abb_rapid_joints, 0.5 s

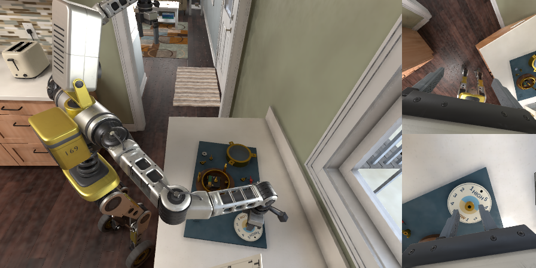R joints 103 98 -110 67 -88 83 33, 266 -682 57, 0 0 -100, -90 -44 0, 44. L joints 140 7 -128 36 -39 115 -156, 487 154 465, 0 0 -100, 0 -100 0, 110. Torso joints 461. Base. Camera -151 -737 846, 56 45 -69, 67 -74 6
T_ROB_R: MoveAbsJ [103.1,97.7,-110.4,66.7,-88.5,82.6,33.1], vmax, fine, tool0;
T_ROB_R: g_MoveTo 43.8;
T_ROB_L: MoveAbsJ [140.3,7.2,-127.9,36.1,-38.6,115.4,-156.4], vmax, fine, tool0;
T_ROB_L: g_MoveTo 110.0;
Set_torso [461.2];
Set_base [0.0,0.0,0.0];

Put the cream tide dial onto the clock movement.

T_ROB_R: MoveAbsJ [101.6,97.1,-112.5,65.9,-86.7,79.5,33.1], vmax, fine, tool0;
